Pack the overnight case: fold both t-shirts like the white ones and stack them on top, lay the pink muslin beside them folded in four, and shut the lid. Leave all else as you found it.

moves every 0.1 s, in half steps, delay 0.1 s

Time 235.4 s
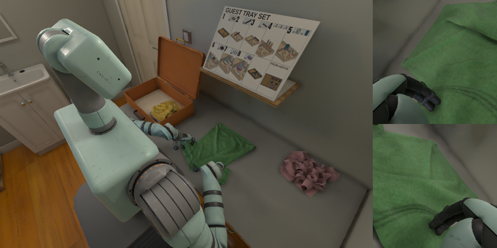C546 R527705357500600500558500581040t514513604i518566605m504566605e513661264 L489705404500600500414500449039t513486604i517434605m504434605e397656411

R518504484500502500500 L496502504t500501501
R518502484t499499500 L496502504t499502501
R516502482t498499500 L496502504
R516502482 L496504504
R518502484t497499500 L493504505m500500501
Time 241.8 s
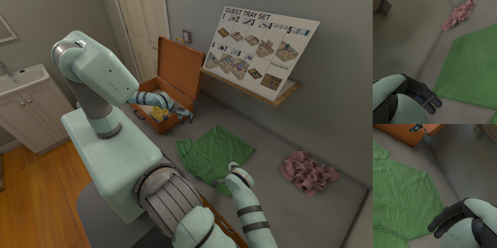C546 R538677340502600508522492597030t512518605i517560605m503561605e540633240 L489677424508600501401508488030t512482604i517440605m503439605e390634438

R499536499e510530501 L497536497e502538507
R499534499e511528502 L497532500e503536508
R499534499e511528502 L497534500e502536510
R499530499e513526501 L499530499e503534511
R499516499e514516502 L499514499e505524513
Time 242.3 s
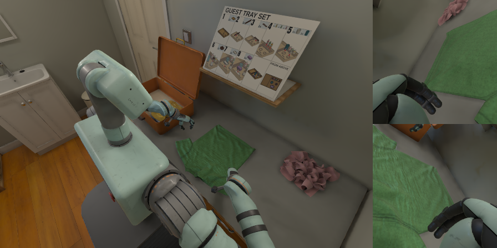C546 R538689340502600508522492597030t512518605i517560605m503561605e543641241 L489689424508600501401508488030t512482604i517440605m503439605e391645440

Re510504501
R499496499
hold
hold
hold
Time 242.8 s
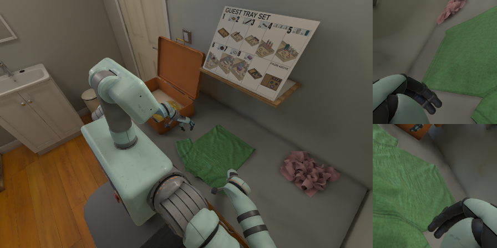C546 R538690340502600508522492597030t512518605i517560605m503561605e545643241 L489691424508600501401508488030t512482604i517440605m503439605e391648442

R485494516500496500500e477558514 L513496504500504500500
R470490535500492500500e430640539 L526494510500508500500i500499500
R458488549500490500500e397678577 L538494515499510501500t501496500i500502500m500502500
R449486556497488500500e425636600 L546494518500512503500t500499500i500501500m500501500
R443486562497486500500e479572600 L548494519501512501500t501495500i500503500m500502500
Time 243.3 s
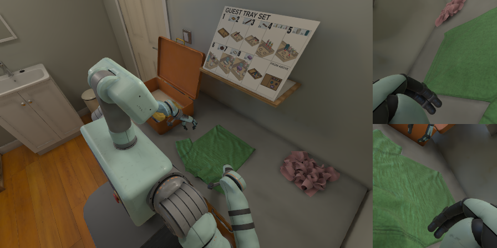C546 R533689346501600508517492598030t512518605i517560605m503561605e532667250 L494690426508600500401508493029t512481604i517439605m503439605e396647444

R442488566499484499500e509536594 L548492519501512501500t500501500i500500501m501500500
R444490565499484499500e513524590 L547494516500512503500
R445492561497484500500e508518589 L546494515500512500500
R443494559499484501500 L544496511500514500500
R443494562499486501500 L543496512500514503500i500501499m499501500
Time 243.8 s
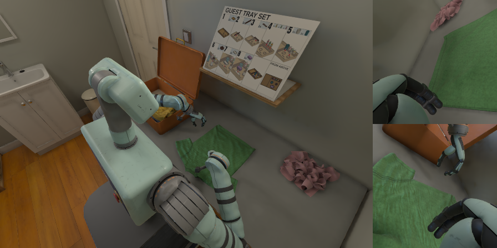C546 R517687364501600505502495600030t512518605i517560605m503561605e531680276 L508689431506600500400506505027t513480604i517440606m504440605e410646446

R445494561499486501500 L543496512500512503500
R445496561499484501500 L543498512501512501500
R446498559500484500500 L542498511501512501500t500499500
R446500559500486500500e476502570 L540500509501512501500
R445508558499488501500 L539506508501512501500
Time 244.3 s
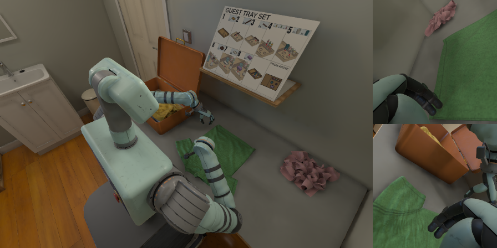C546 R502686382500600503488497599030t512518605i517560605m503561605e529681299 L520689435503600499402503517026t512481604i517441605m503441605e423645446

R445514558499488501500e493486561 L537512507501510501500
R445520558500488500500e521468563 L537516507501510501500
R447526558500488500500e534454564 L537520507501510501500
R450532557499488501500e518460563 L536524505501510501500
R453534555500488500500e490478553 L534526504501510501500
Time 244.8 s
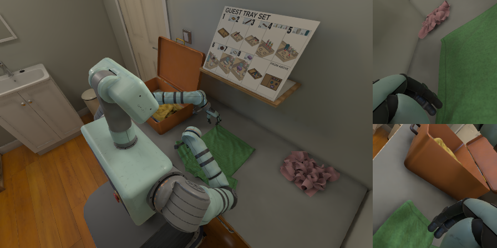C546 R486693400500600501475499597030t512518605i517560605m503561605e530673321 L532694438501600500404501528026t513480604i517441605m503441605e438647442

R459528541501490501500e478492536 L526522502501508501500
R472518528501494501500 L517512499500506500500
R486508512 L507504498
hold
hold
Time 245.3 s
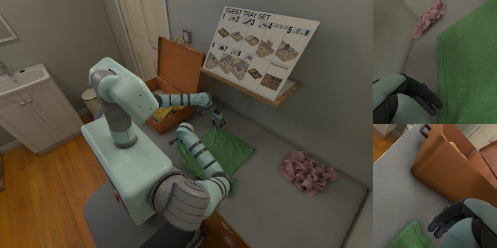C546 R478699409500600500469500595030t512518605i517560605m503561605e526672327 L537699439500600499406500534026t513480604i517441605m503441605e444648439

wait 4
R500498497
hold
hold
hold
R500502497 L498502496
R500512497 L498510496
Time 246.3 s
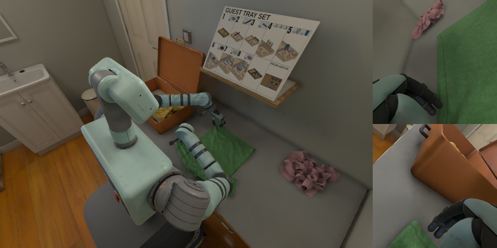C546 R478699409500600501469499595030t512518605i517560605m503561605e526672327 L537699439500600499406500534026t513480604i517441605m503441605e444648439

R501520499 L497512494503500500500
R501522499 L497508494
R499522499497498500500 L496506496
R499522499 L496508496
R501518499500500500500
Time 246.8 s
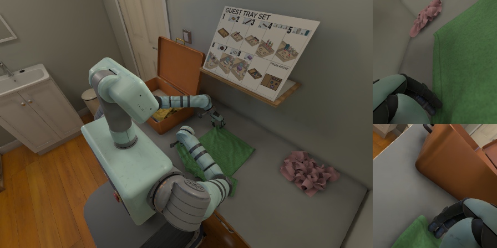C546 R478704409500600500468500595030t512518605i517560605m503561605e525673326 L536702438500600500406500534026t513480604i517441605m503441605e443649438

L498500496
R500512497i500501501
R501508499 L500500500
R501504499i501501501 L500500500
Rm501501501 L500500500
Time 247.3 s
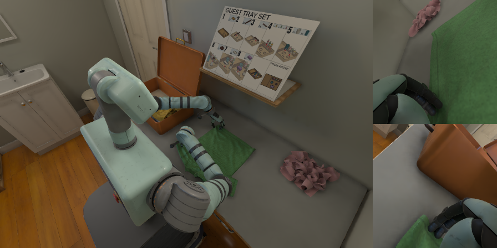C546 R478705409500600500468500595030t512518605i517560605m503560605e525673326 L536704437500600501406500534026t513480604i517441605m503441605e443650438

R500504497
Ri500502500
Ri500502500m500501501
Rt501501499i500503500
hold
R500504497t500506499i500497500m500499500 L500498497i500499500
R500504494t501521495i499487497m500494498 L500500497t501486496i500509498m501505498
R501504493t503533487i499478493m500489496 L503502497t503471489i500518494m501510496
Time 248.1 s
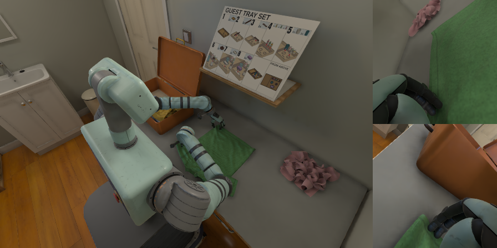C546 R478705409500600500468500595029t513519604i518560605m504560605e525673326 L536704438500600500406500534026t513480604i517441605m503441605e443650437

R502502491t504534483i499476490m500486495 Lt505464482i499524490m501514495
Rt503523487i500483492m500489497 L504498496t504474486i499518492m500511496
R501500493i500483493 Li500517493m500507498
R501502493t505522487i503482492m500494498 L503498497t505478487i502518492m500506498
R501502493t505523487i502480492m501493498 L503500497t504477486i499520491m500506499
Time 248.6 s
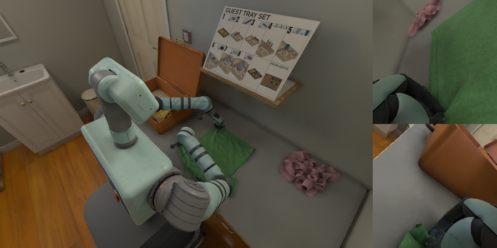C546 R478705408500600500468500595000t512538600i515549603m503548602e525674325 L537705437500600500406500534000t514462600i517451603m504454601e444650437

R501502493t503524486i499479491m501492498 L504500496t504480488i498520490m500505499
R502502491t504524485i501478490 Lt504479487i499521490m500505499
R504504493t504525484i501477489m500491496 L503500497i498522490m500505499
Rt504526484m500491496 Lt504477486i498522489m500505498
L501502496t505476485i498523488m501505498
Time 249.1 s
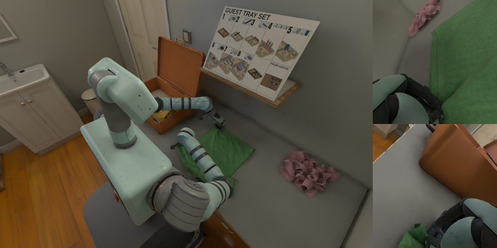C546 R479705407500600500468500595000t514538600i516549604m504546603e526674324 L538705437500600500406500534000t513459599i518454604m503460601e445650436

Ri500476488 Lt505478486m501506498
Rt504527483m500491496
R500498497500500500500 L499496499t500512506i500495503m499496503
Ri499475488 Lt500508506i499498503m499500503
Rt504527482m501492496 L500498497i499500502
